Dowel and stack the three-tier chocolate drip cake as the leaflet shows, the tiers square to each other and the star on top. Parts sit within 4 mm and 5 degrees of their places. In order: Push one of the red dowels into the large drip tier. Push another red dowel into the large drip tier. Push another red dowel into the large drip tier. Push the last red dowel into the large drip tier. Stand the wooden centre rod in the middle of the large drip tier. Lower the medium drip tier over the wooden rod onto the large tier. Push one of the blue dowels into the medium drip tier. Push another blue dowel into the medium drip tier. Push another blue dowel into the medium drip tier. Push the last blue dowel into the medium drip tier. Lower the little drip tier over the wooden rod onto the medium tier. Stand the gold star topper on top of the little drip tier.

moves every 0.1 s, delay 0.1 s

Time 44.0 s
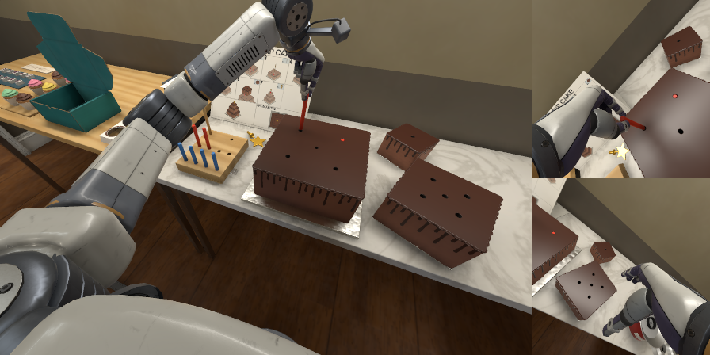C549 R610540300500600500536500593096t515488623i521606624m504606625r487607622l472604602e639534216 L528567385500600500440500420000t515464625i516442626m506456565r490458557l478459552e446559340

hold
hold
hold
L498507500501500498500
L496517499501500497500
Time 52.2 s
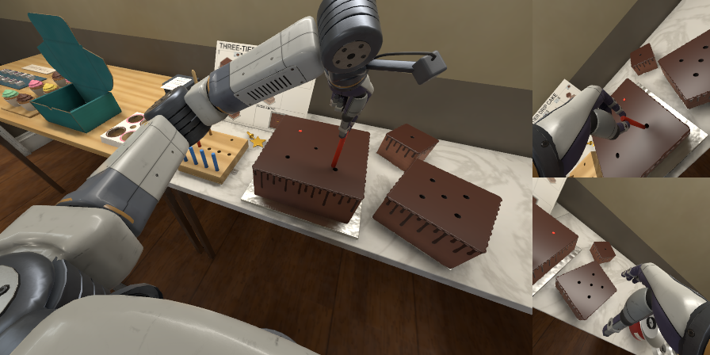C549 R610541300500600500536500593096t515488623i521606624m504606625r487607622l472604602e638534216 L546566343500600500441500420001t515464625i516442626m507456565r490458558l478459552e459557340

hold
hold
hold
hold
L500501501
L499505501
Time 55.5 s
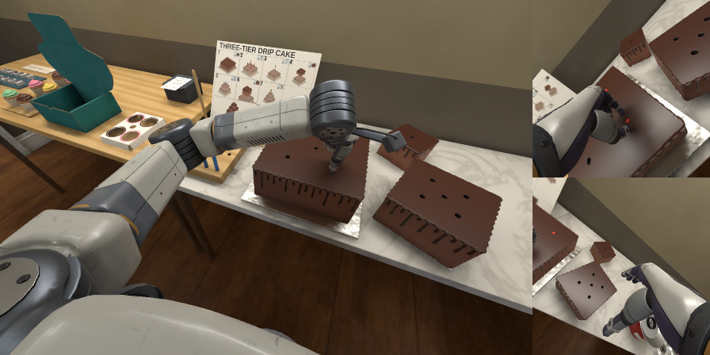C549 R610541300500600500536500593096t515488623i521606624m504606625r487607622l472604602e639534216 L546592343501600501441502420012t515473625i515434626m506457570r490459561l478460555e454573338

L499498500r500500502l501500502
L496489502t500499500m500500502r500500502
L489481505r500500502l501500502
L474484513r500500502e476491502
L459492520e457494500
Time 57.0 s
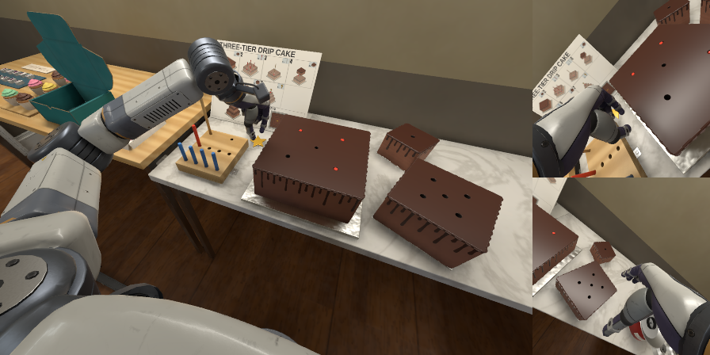C549 R610540300500600500536500593096t515488623i521606624m504606625r487607622l472604602e639534216 L489585370500600501440501420012t515472625i515434626m506457574r490460566l478461560e400567322

L451500524
L451500524
L451500525
L451500524
L451500524
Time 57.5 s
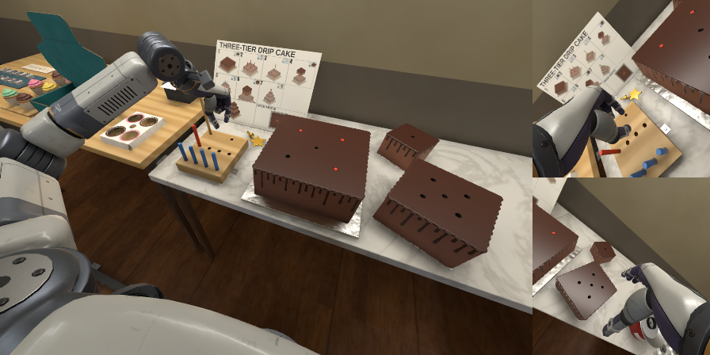C549 R610540300500600500536500593096t515488623i521606624m504606625r487607622l472604602e639534216 L462585383500600500440501420012t515472625i515434626m506457574r490460566l478461560e388563312

L452503523
L460514519
L470525515
L483529509
L495526503
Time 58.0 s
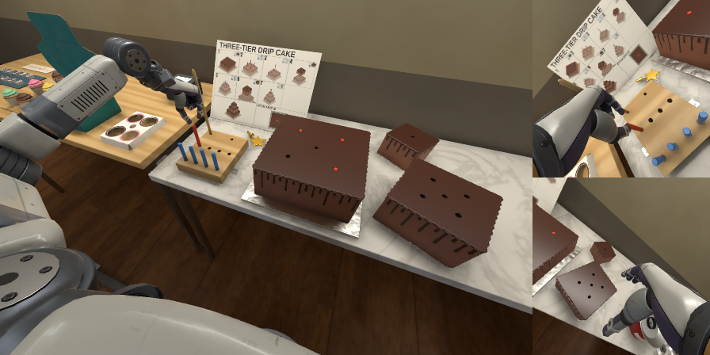C549 R610540300500600500536500593096t515488623i521606624m504606625r487607622l472604602e639534216 L441592393500600500440501420012t515472625i515434626m506457574r490460566l478461560e384563307

L500516500
L501505499
hold
hold
L500500500499500500500t500494500i500507500
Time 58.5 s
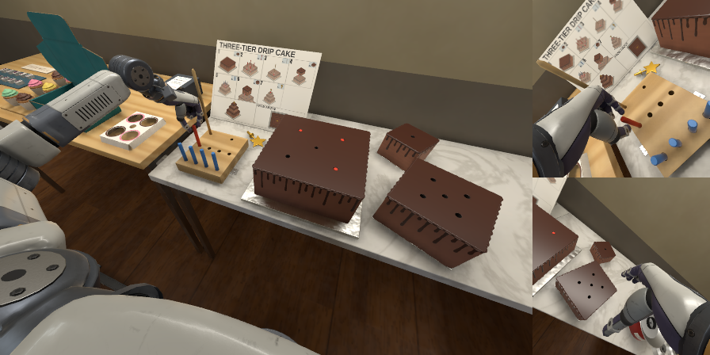C549 R610540300500600500536500593096t515488623i521606624m504606625r487607622l472604602e639534216 L441598394500600501440501420012t515472625i515434626m506457574r490460566l478461560e383564306

hold
Lt500494500i501508500
Lt500495500i501507500
Lt500494500i501507500
Lt501495498i501506498
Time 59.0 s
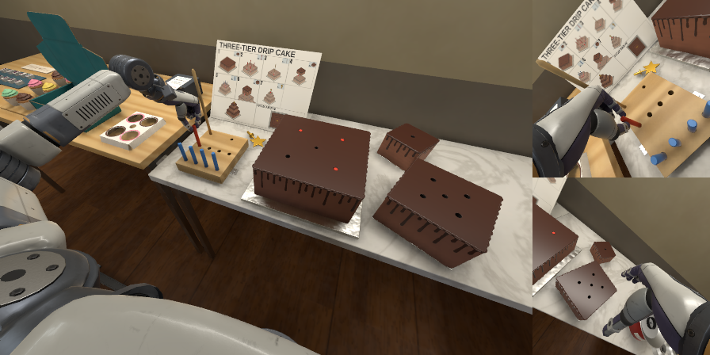C549 R610540300500600500536500593096t515488623i521606624m504606625r487607622l472604602e639534216 L441597393500600500440500420002t515466625i516442627m506457574r490460566l478461560e384564306

Lt501492497i501509496m500500497r500500497l501499498
hold
L500498500i501507497m500500497r500500497l501499497
L500488500m500500497r500500497
L500475500m500500497l500500498e502493504
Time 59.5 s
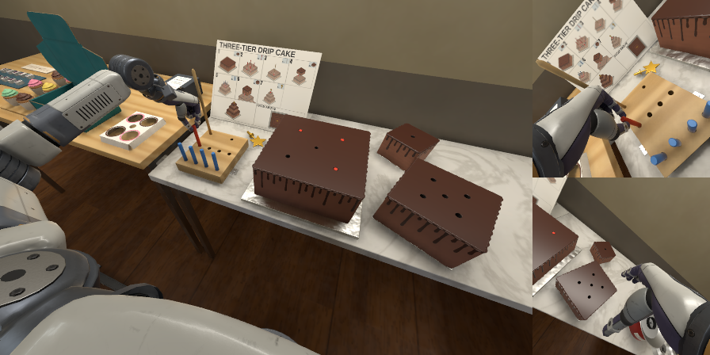C549 R610540300500600500536500593096t515488623i521606624m504606625r487607622l472604602e639534216 L441597393500600500440500420001t515465625i516443626m506457571r490460563l479460557e384564307

L500462500m500500497r500500497l500500498e505491508
L501453500e507491510
L505451498m500500497r500499498l500499498
L511451494
L522459488
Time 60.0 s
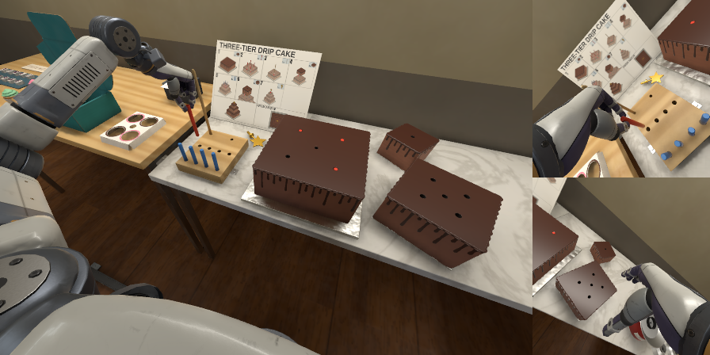C549 R610540300500600500536500593096t515488623i521606624m504606625r487607622l472604602e639534216 L442574393500600500440500420001t515465625i516443626m506456566r490459559l478460554e388559312

L532468483m500499498r500499499l500499499
L541481479
L545493477
L546500477
L546502477
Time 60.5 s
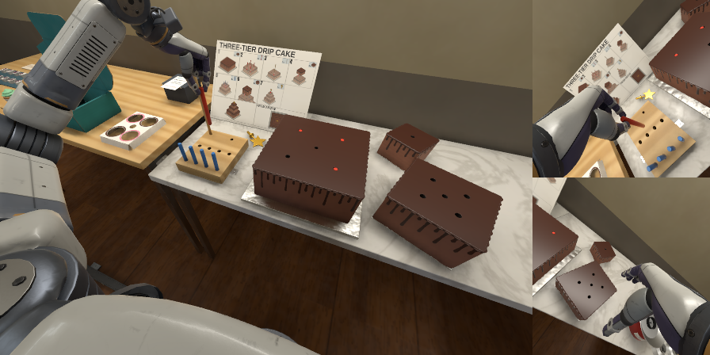C549 R610540300500600500536500593096t515488623i521606624m504606625r487607622l472604602e639534216 L462563383500600500441500420001t515465625i516443626m506455564r490458558l478458553e395558319

L547503476
L547503476e520499515
L547503476
L547503476
L546503476
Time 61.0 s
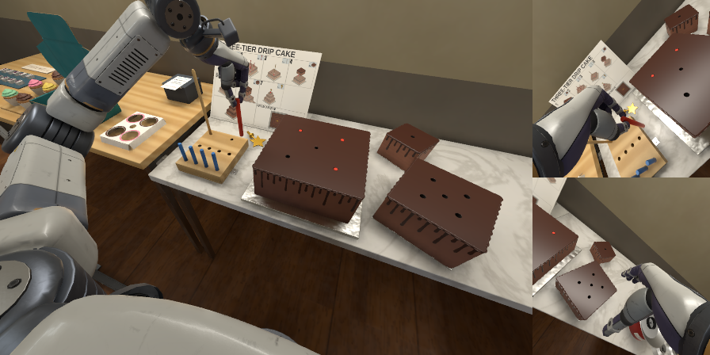C549 R610540300500600500536500593096t515488623i521606624m504606625r487607622l472604602e639534216 L488564370500600500441500420001t515465625i516443626m506455564r490458558l478458553e408559328

L545503476
L545503477
L543502478
L535502482
L524502487
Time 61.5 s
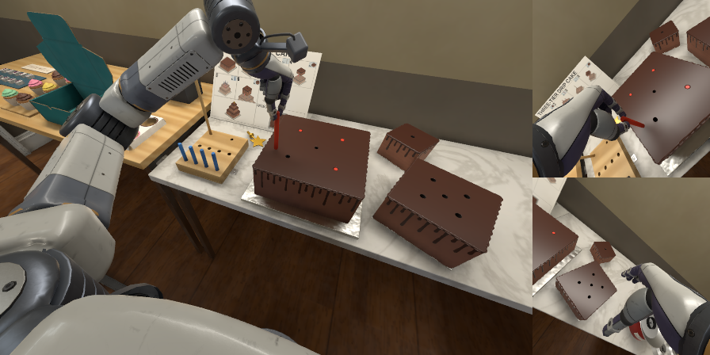C549 R610540300500600500536500593096t515488623i521606624m504606625r487607622l472604602e638534216 L511566357500600500440500420001t515465625i516443626m506455564r490458558l478458553e426559336

L512501493
hold
hold
hold
L498500499
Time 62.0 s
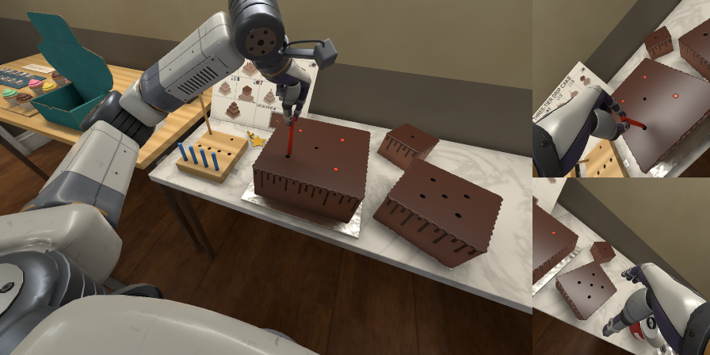C549 R610540300500600500536500593096t515488623i521606624m504606625r487607622l472604602e639534216 L516566355500600500440500420001t515465625i516443626m506455564r490458558l478458553e429558337

L497500498
L498501498
L499502500
hold
L500502500
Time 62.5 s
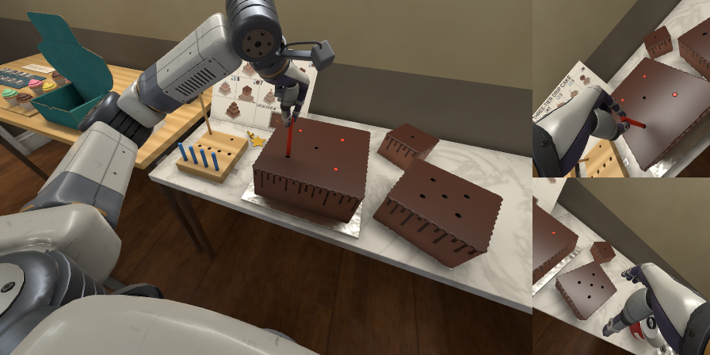C549 R610540300500600500536500593096t515488623i521606624m504606625r487607622l472604602e639534216 L515566354500600500440500420001t515465625i516443626m506455564r490458558l478458553e428559337

L500503500
L500505500
hold
hold
hold
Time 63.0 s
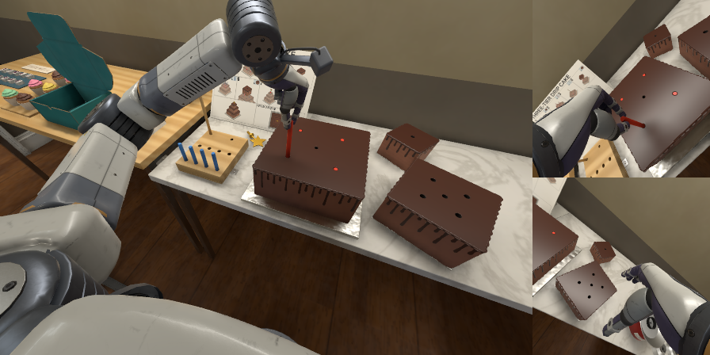C549 R610540300500600500536500593096t515488623i521606624m504606625r487607622l472604602e639534216 L515568354500600500440500420001t515465625i516443626m506455564r490458558l478458553e427560336

L501508501499500501500
L502518502499500502500
L502529501499500502500e496510498
L501536500
L500538500
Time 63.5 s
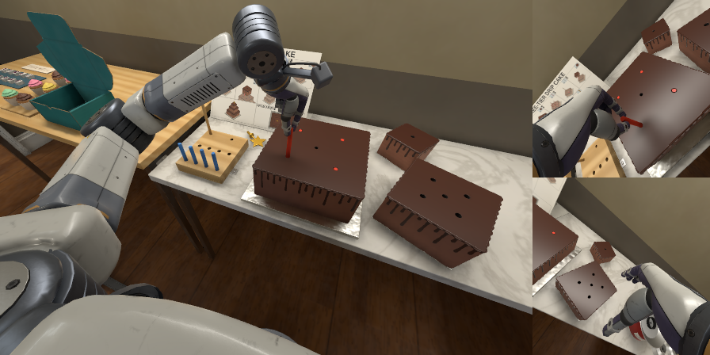C549 R610540300500600500536500593096t515488623i521606624m504606625r487607622l472604602e638534216 L516577355498600498440498420001t515465625i516443626m506455564r490458558l478458553e426564336

L499534500
L499525500
L500516500
L500507500
hold
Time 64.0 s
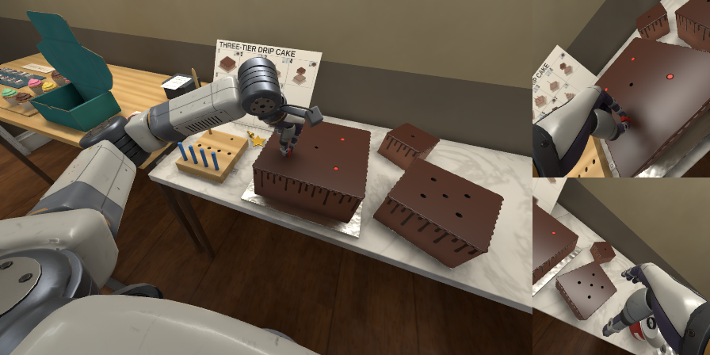C549 R610540300500600500536500593096t515488623i521606624m504606625r487607622l472604602e639534216 L516591355498600498440497420001t515465625i516443626m506455564r490458558l478458553e423570334

hold
L500500500t501496499i501504499
Lt500499500i500501500
Lt500502500i500498500
Lt500504500i499496500
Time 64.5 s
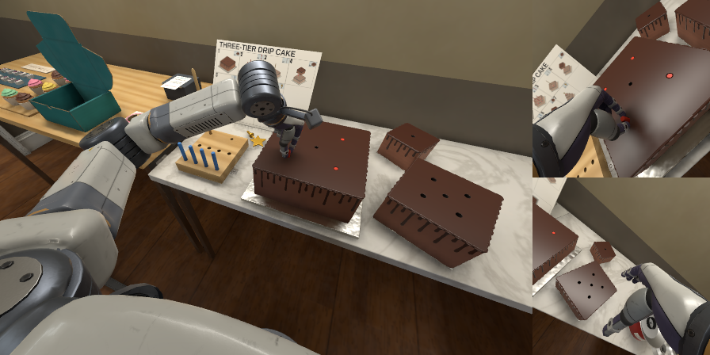C549 R610540300500600500536500593096t515488623i521606624m504606625r487607622l472604602e639534216 L515591355498600498441498420003t515466625i516441626m506455564r490458558l478458553e423570334

Lt500510499i499490499m500500502r500500502l500500501
Lt500508500m500502504r500501505l500502503
Lt500504500m500502505r500500504l500501503
Li500498500m500502504r500500503l501502503
L500493500m500501503r500500502l501501504
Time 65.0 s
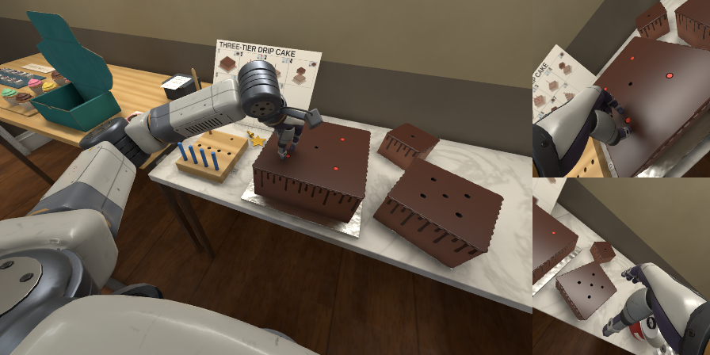C549 R610540300500600500536500593096t515488623i521606624m504606625r487607622l472604602e639534216 L515591355498600498441498420015t515475625i515432625m507458569r490459562l478460556e423570334

L500480500m500500502r500500502l501501503
L498466502i500501500m500500502r500500502
L495455505m500500502l500500501
L487453510m500499502r500501501
L476459518501500499500r500501501e488479498
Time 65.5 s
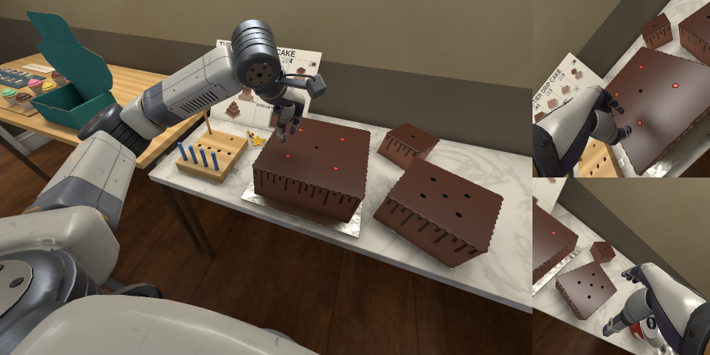C549 R610540300500600500536500593096t515488623i521606624m504606625r487607622l472604602e638534216 L513572357498600499440498420014t515474625i515432625m507458572r490459565l479461559e425561336

L466468526e477484493
L461476531501500499500m500499501e473489490
L459482532e476494490
L458485532502500500500e478496490
L459484533e479494490
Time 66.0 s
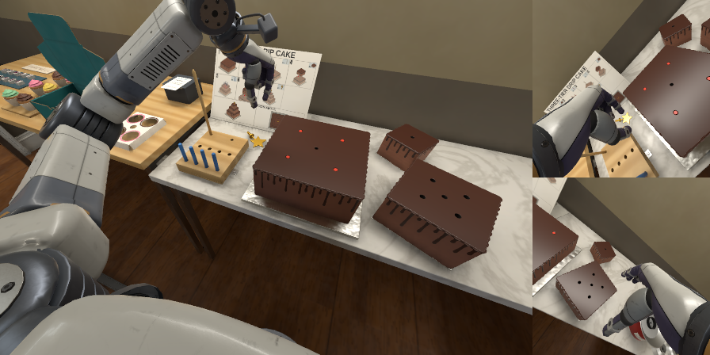C549 R610540300500600500536500593096t515488623i521606624m504606625r487607622l472604602e639534216 L492560373499600501440500420015t515474625i515432625m507457574r490460566l479461559e412556331

L459483533502500499500e483494491
L459484532
L458485532502500499500
L459487533
L458490533
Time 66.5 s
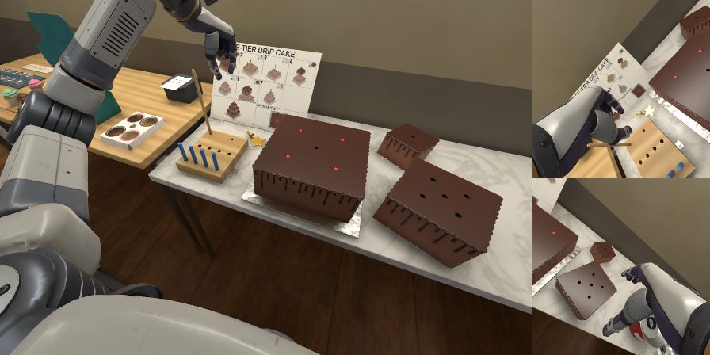C549 R610540300500600500536500593096t515488623i521606624m504606625r487607622l472604602e639534216 L470551391501600503440503420015t515474625i515432625m507457574r490460566l479461559e406553327

L457495534
L457500533
L462508529
L472518522
L484524514
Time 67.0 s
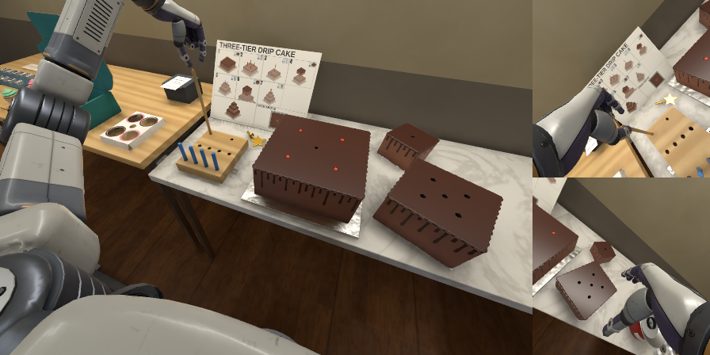C549 R610540300500600500536500593096t515488623i521606624m504606625r487607622l472604602e639534216 L449553407501600503440503420015t515474625i515432625m507457574r490460566l478461559e405553327

L494525506e491508494
L499518501
L500508500
L501502500501500500500
hold
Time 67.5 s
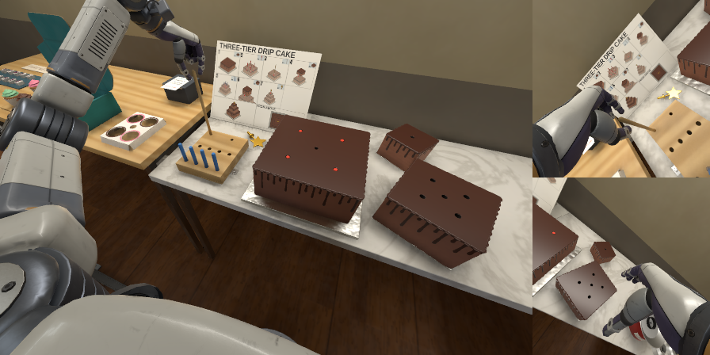C549 R610541300500600500536500593096t515488623i521606624m504606625r487607622l472604602e639534216 L447562409501600504440504420015t515474625i515432625m507457574r490460566l478461559e402556325

hold
L498500501499500499500
L497500503498500498500
L499500503498500499500
hold
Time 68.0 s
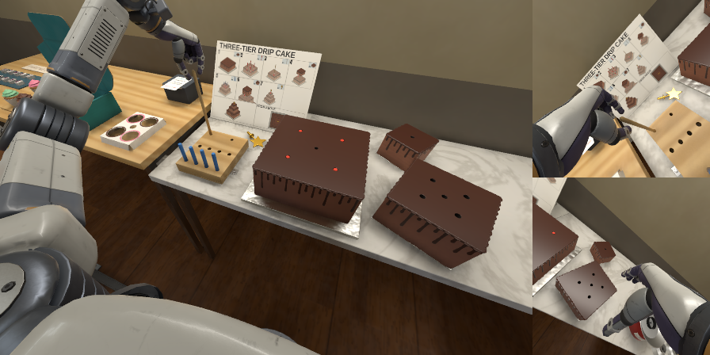C549 R610541300500600500536500593096t515488623i521606624m504606625r487607622l472604602e639534216 L447562409502600502440503420015t515474625i515432625m507457574r490460566l478461559e403556325

hold
hold
Lt500494500i500504500
hold
Lt500495500i500504500
Lt500495500i500504500
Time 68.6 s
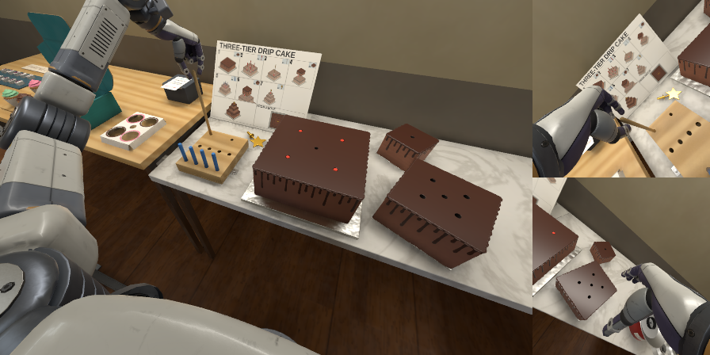C549 R610541300500600500536500593096t515488623i521606624m504606625r487607622l472604602e639534216 L447562409502600502440503420008t515469625i515435625m507457574r490460566l479461559e403556326

Lt500495500i500504500
Lt500495500i500505500
Lt500495500i501505500
Lt500495500i501505500
Lt500498499i500502499
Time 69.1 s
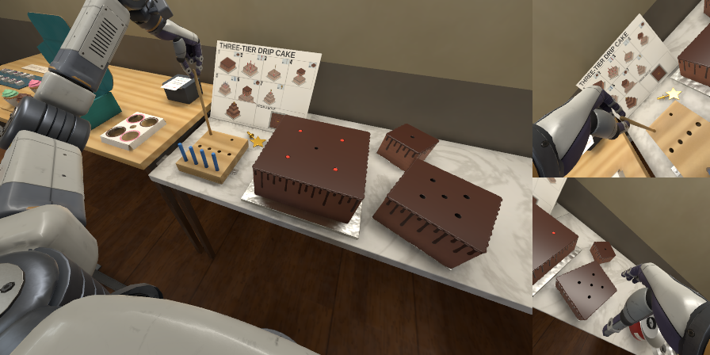C549 R610541300500600500536500593096t515488623i521606624m504606625r487607622l472604602e639534216 L447562409502600502440503420000t515463625i516441626m507457574r490460566l478461559e403555326

Lt501494497i501506497m500500498r500500498l500500499
L500498500t501493497i501507497m500500497r500500497l501500497
L499489500t501492498m500500497
L499479499m500500497r500500497l501499497
L500470499m500500497r500500497
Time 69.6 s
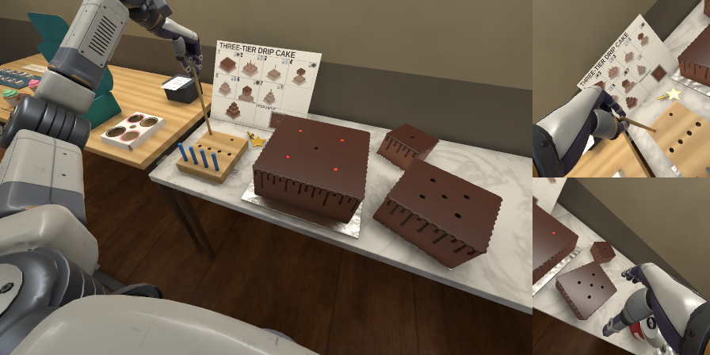C549 R610541300500600500536500593096t515488623i521606624m504606625r487607622l472604602e639534216 L447559409502600502440503420000t515463624i516442625m507456571r490460563l479461557e404553326

L500462500m500500497r500500497l500500498
L501455500499500501500m500500497r500500497l500500498
L503451499
L511451495499500502500m500500497r500499498l500499498
L522457490499500502500
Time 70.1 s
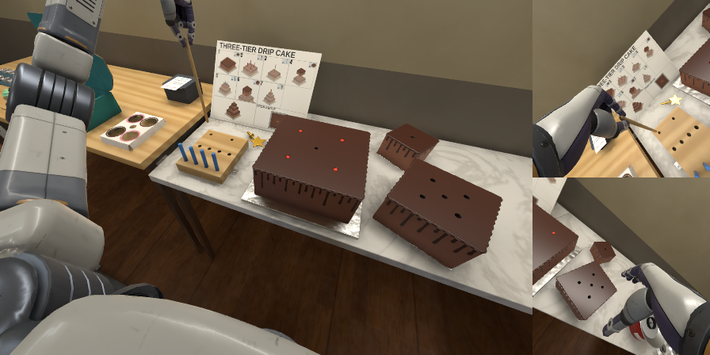C549 R610541300500600500536500593096t515488623i521606624m504606625r487607622l472604602e639534216 L447536409502600501440502420000t515462624i516442625m507456567r491460559l479460553e415538331

L535473484
L544489480m500499499r499499499l500499500e509499503
L548499478e506504503
L548502477
L549503476
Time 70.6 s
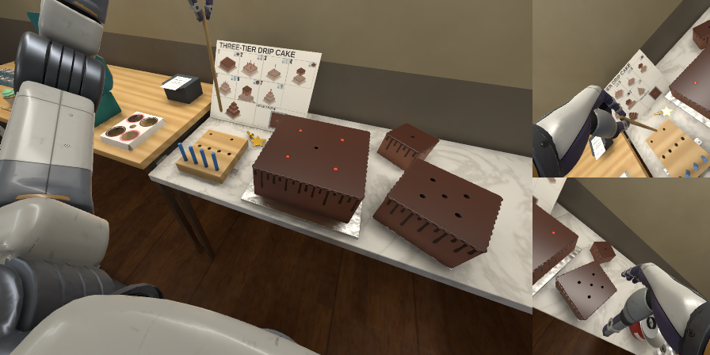C549 R610540300500600500536500593096t515488623i521606624m504606625r487607622l472604602e639534216 L469526399500600500440500420000t515462624i516442625m507455564r490458557l478459552e422536333

L549503476
L549503477
L549503477
L549502477
L549502476e523495504
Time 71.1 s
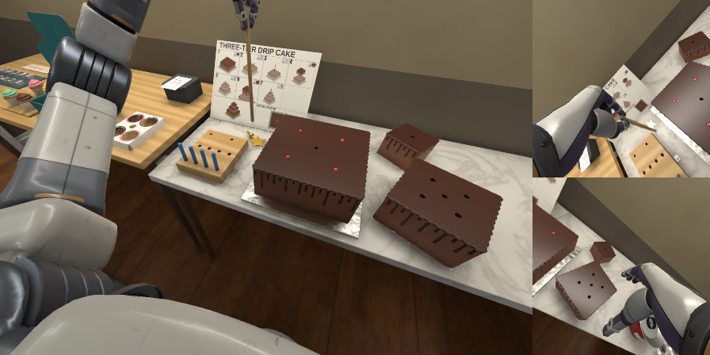C549 R610540300500600500536500593096t515488623i521606624m504606625r487607622l472604602e639534216 L495527386500600500440500420000t515462624i516442625m507455564r490458557l478459552e433537337

L548502476
L548502476
L549503477
L547503478
L543502480
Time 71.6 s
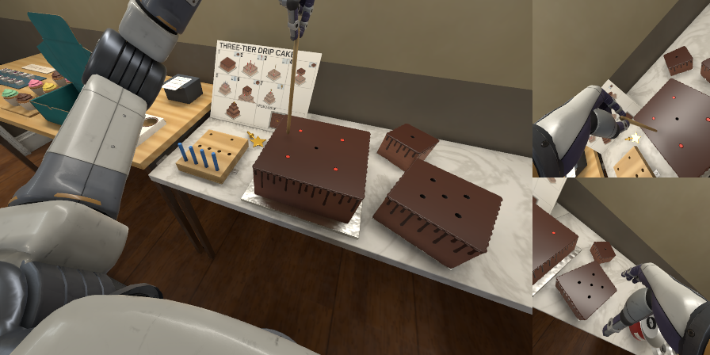C549 R610540300500600500536500593096t515488623i521606624m504606625r487607622l472604602e639534216 L522529373500600500440500420000t515462624i516442625m507455564r490458557l478459552e449534338

L537501482
L528501486
L520501490
L510500495
hold
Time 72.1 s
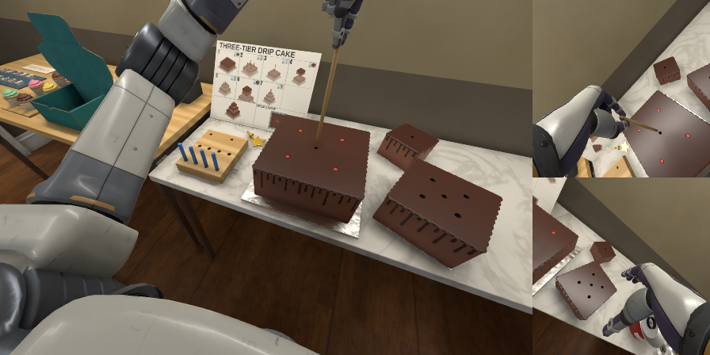C549 R610540300500600500536500593096t515488623i521606624m504606625r487607622l472604602e639534216 L538530366500600500440500420000t515462624i516442625m507455564r490458557l478459552e459533337

hold
hold
hold
L496501495
L493501491
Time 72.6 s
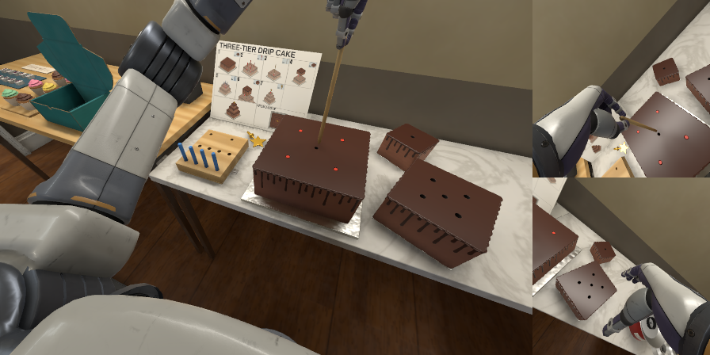C549 R610540300500600500536500593096t515488623i521606624m504606625r487607622l472604602e639534216 L538529365500600500440500420000t515462624i516442625m507455564r490458557l478459552e458533337

L494501493
hold
hold
hold
hold
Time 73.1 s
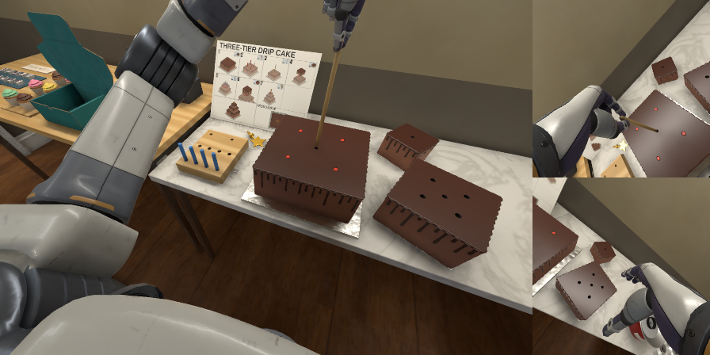C549 R610540300500600500536500593096t515488623i521606624m504606625r487607622l472604602e639534216 L536530363500600500440500420000t515462624i516442625m507455564r490458557l478459552e457534338

L500501500
L500505500
L501508501
L500506501
Le497498500
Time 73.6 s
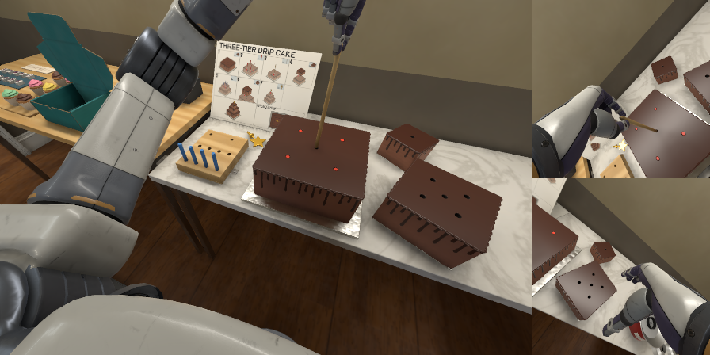C549 R610540300500600500536500593096t515488623i521606624m504606625r487607622l472604602e639534216 L536532363500600500440500420000t515462624i516442625m507455564r490458557l478459552e457535338

hold
hold
hold
hold
L502509501499500501500
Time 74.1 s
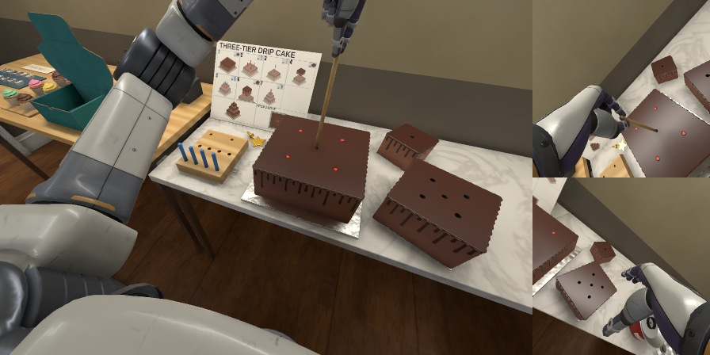C549 R610540300500600500536500593096t515488623i521606624m504606625r487607622l472604602e639534216 L536532363500600500440500420000t515462624i516442625m507455564r490458557l478459552e456535338

L502521502
L502534502
L500543502
L500545501
L500542500499500500500
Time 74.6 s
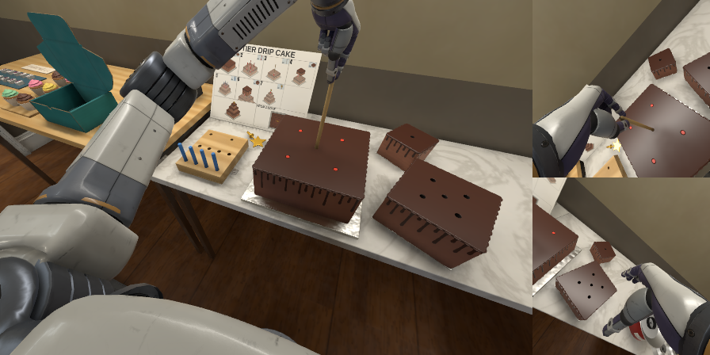C549 R610540300500600500536500593096t515488623i521606624m504606625r487607622l472604602e639534216 L537551364499600499440499420000t515462624i516442625m507455564r490458557l478459552e452546340

L500530500
L500518500
L500508500
hold
hold
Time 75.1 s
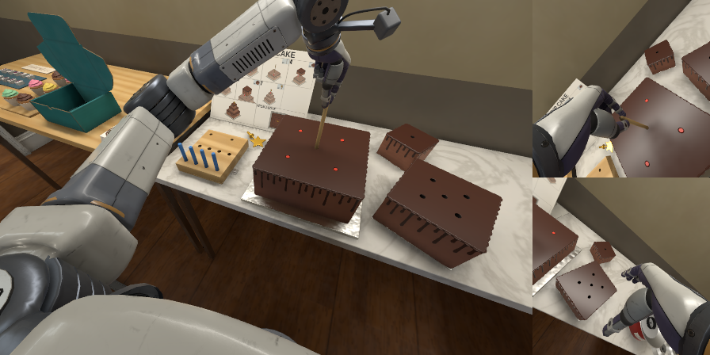C549 R610540300500600500536500593096t515488623i521606624m504606625r487607622l472604602e639534216 L537560364499600499440498420000t515462624i516442625m507455564r490458557l478459552e450552340

hold
Lt501496499i501503500
Lt500499500i500501500
Lt500502500i500498500
L500500500t500504500i499496500
Lt500512500i499490500m500500502r500500502l500500502
Li499492500m500502504r500502503l501502503
Lt500507500i500496500m500501503r500501506l500501502
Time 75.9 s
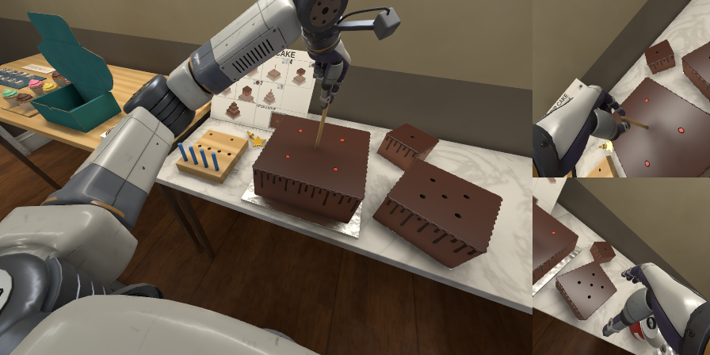C549 R610540300500600500536500593096t515488623i521606624m504606625r487607622l472604602e639534216 L537560364499600499440498420011t515471625i515434626m507455565r490459559l478459553e450552340

Lm499502505l501502503
Lr500500504l501502503
Lm500501504l501501503
L500494500r500500502
L500482500t500499500m500499502l500500501
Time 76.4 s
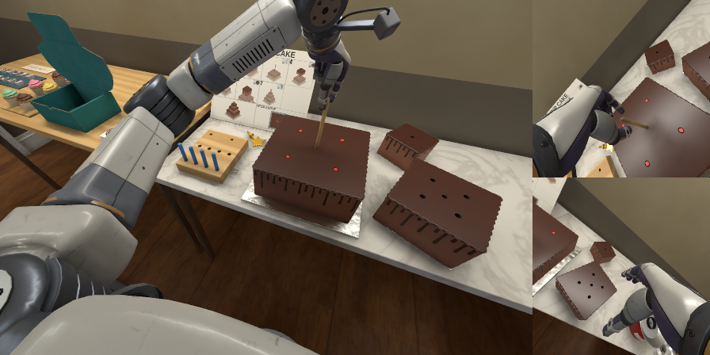C549 R610540300500600500536500593096t515488623i521606624m504606625r487607622l472604602e639534216 L537560364499600499440498420015t515475625i515432626m506458572r490460565l479461558e450552340

L500475500l500500501e503481499
L501474499m500499501e506482499
L500481499m500499501e505488499
L500491500m500499501
hold
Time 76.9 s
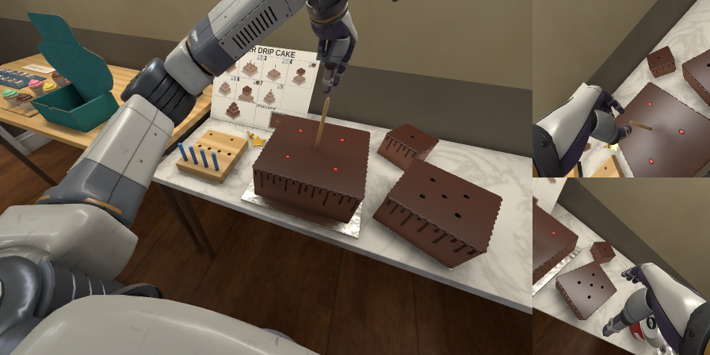C549 R610540300500600500536500593096t515488623i521606624m504606625r487607622l472604602e639534216 L537548364499600499440498420015t515474625i515432626m507457573r490460566l479461559e453544340

hold
hold
Lt504498500i499497500m500500501
L500500500t528485497i500479500m499500514r500501505l500500502
Lt547466484i501450491m497471546r499491535l500500514
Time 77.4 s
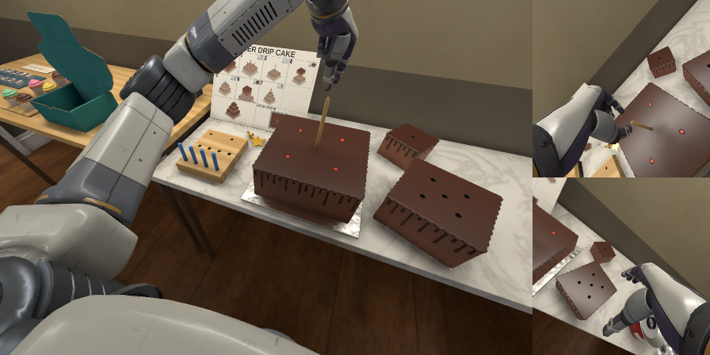C549 R610540300500600500536500593096t515488623i521606624m504606625r487607622l472604602e639534216 L537548364499600499440498420014t525470625i515425626m506457578r490460567l479461560e453544340

Lt545449468i508440479m495418544r494449553l492478540
Lt518443457i510454476m499399512r493405530l481435536
Lt493453463i509475481m501427484r494413499l481424512
Lt488475479i505489490r498452482l486444487
Lt491491493i502494494m501490491r500487490l498479487
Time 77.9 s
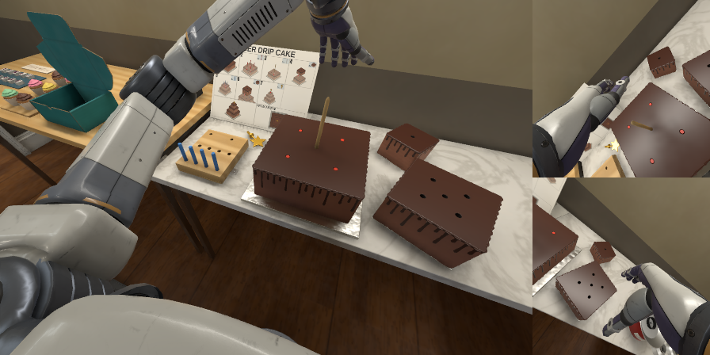C549 R610540300500600500536500593096t515488623i521606624m504606625r487607622l472604602e639534216 L537548364499600499440498420027t561398574i526359600m504353608r483364606l459387594e453544340

Lt495498500m500494494r500492492l501492492
Rt505503501i500503499 Lm500495495r499493493l502495495
Rt534524502i501513494m500508499r500503499 Ll501496496
Rt557554489i503522488m500522494r499512496l498504497 Lm500499499
Rt551579468i505531477m500535486r497524488l494507495
